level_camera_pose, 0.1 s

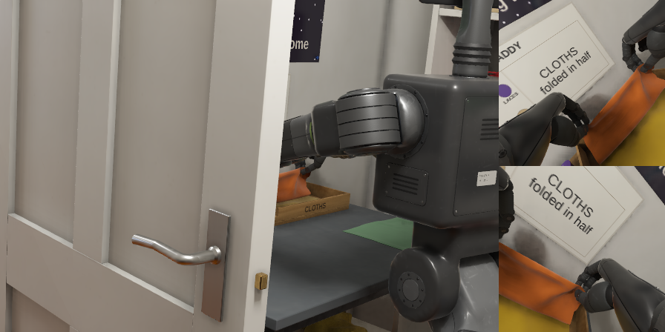R 189 447 2175, -36 86 36, -61 -51 61, 0, tips 17 44 122, 24 60 124, 5 54 125, -10 43 56, -22 42 51. L 52 447 2034, -23 86 46, 39 51 -77, 0, tips 15 -44 123, 23 -55 125, 5 -53 124, -10 -43 56, -22 -42 51. Base. Camera 537, 2 20 98, 100 -8 0
R547612794464586536439449561000t500500500i500500500m500500500r500500500l500500500 L513612759477586546539551423000t500500500i500500500m500500500r500500500l500500500 B500500500

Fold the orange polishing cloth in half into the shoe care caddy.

R549614792466587535438451562000t501516492i499494497m500490495 L515614756478587543540549422000t503484492i498510496m500508496r499500500l501500500
